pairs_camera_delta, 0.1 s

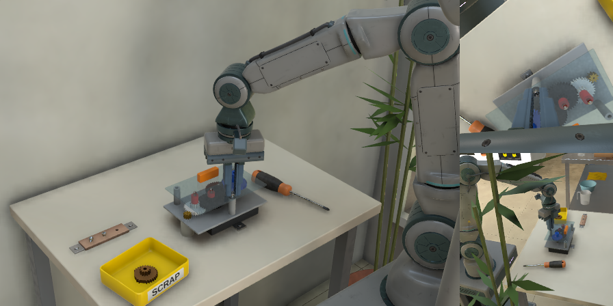R 5 72 1233, -2 87 49, -98 7 -17, 8. Camera 1617, 2 -87 -49

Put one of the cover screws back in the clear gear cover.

position x=+1 y=-4 z=-3 rotation rx=+0.0 ry=+0.0 rz=+0.0 grip=-7
